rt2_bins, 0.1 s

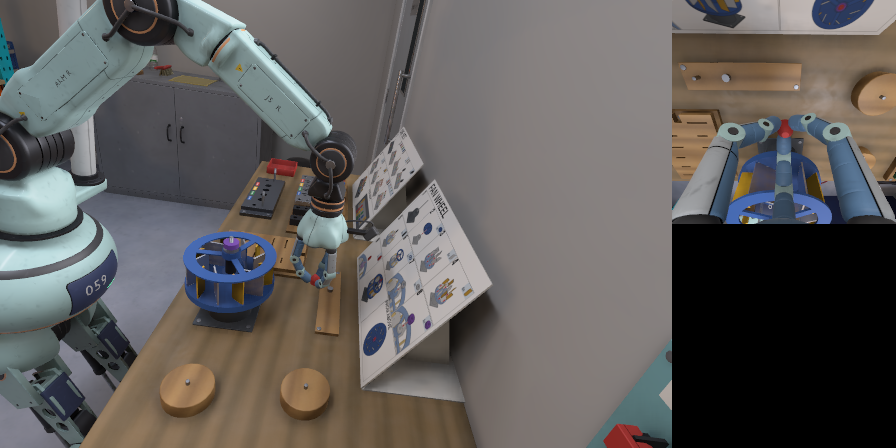R 557 -6 121, 0 0 -100, -41 -91 0, 13, tips 0 -13 146, 13 7 146, -14 8 147. Base. Camera 607 -606 569, -4 88 -47, 98 12 14

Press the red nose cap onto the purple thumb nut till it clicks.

0 112 127 142 128 128 128 255 128 128 128 128 128 128 128 128 128 128 128 128
